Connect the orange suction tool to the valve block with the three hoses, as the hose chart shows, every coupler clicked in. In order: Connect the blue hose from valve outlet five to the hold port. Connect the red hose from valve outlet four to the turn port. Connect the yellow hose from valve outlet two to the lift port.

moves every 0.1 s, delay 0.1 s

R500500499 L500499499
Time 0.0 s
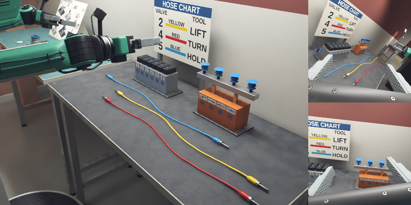C528 R491562470577507564563472428110e363561399 L399573587593506465469463412110e265579565

B500499495
B499497483
B499494466
B498491451
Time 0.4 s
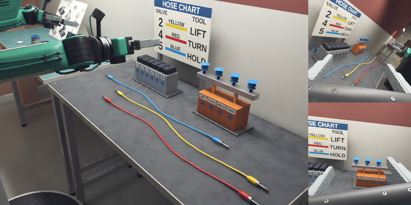C528 R491562465579507561561472426110e362561398 L403573585592506462466463414110e267579567

B497489439
R501500498 B497488432
B497489431
B497489435
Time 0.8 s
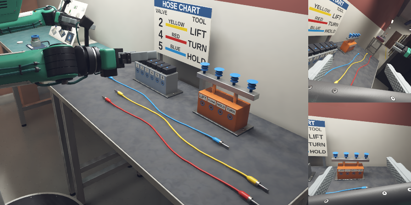C528 R490562436588507546546472416110e352561394 L425572569584506446451463421110e287579576

B498490444
B499493457
B499496472
hold
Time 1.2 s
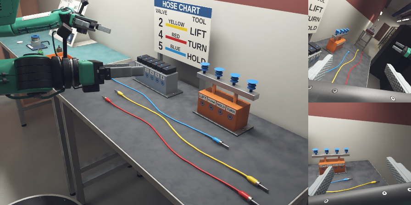C528 R485562413594507533533472410110e341561392 L441572554575506434440463429110e307579582

hold
hold
hold
hold
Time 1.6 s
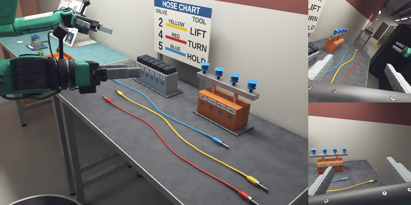C528 R484562412595507532532472410110e340561392 L442572554574506433440463430110e309579583

R503509502499500504460e504503498 L500501500501499502460
R506518507497500509460e509511502 L501503502501497504460
R511527513495500514460e518529521 L501505504501496507460
R515532516494500517460e526542539 L502506505501495509460
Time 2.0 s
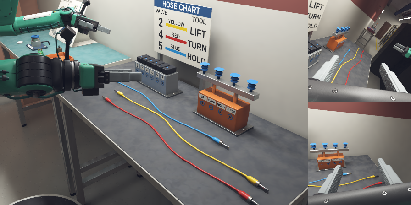C528 R486567414594516532535472411070e341563392 L442574554576510435443461428076e309579584

R518535517494502518500e533543540 L502508507502494510464
R519536518493503518500e536536531 L503510508502493511500
R516535513493504518500e535529522 L502510507502492512500
R511532507492504518500e532523520 L502509507501491512500
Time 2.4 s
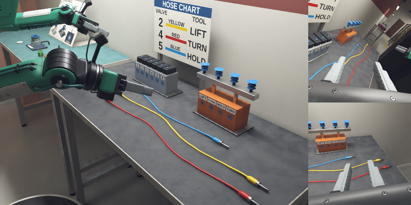C528 R494582422587541526539474412034e354579407 L443577558579523443456455422049e307574590

R503530499492505517500e524517519 L501510507501491512500
R497526493490505515500e516511513 L501510507501492512500
R496516493485496507500e508503492 L501511508501491512500
R498505496478485500500e503494469 L501510508501491511500
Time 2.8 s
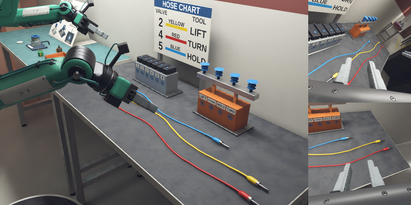C528 R495594422577563514540471413034e364586414 L444582561580538453475450417034e308570595

R499501497469475495500e502486448 L501510507500491511500
R499499498463469493500 L502510506500491511500
R499500498461466493500 L502511507500490511500
R500499499460466493500e516470432 L502511509500490511500
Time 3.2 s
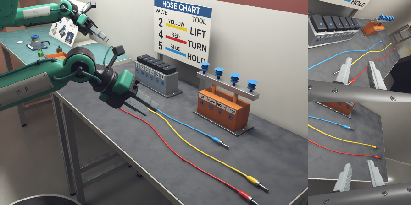C528 R495594421576564513562435456034e365582395 L445587564578550463494447415034e310570595

R500500499460466493500 L501511509499490510500
R499500499461466493500 L501511508499489510500
R499500499461466493500 L500511508499489510500
R499499499460466493500e536459445 L501511508499489509500
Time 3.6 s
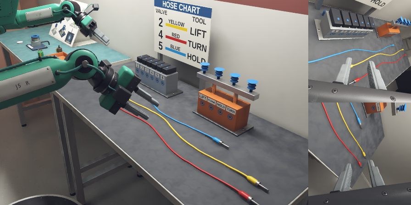C528 R495595421576564513558425531034e373568368 L446592568574562474515446417034e313573593

R499499500460466493500 L501511509499489509500
R499499500460466493500 L501512508498489509500
R499499499460466493500e547454462 L500511508498488509500
R499499499460466493500e548455468 L500511508498488508500
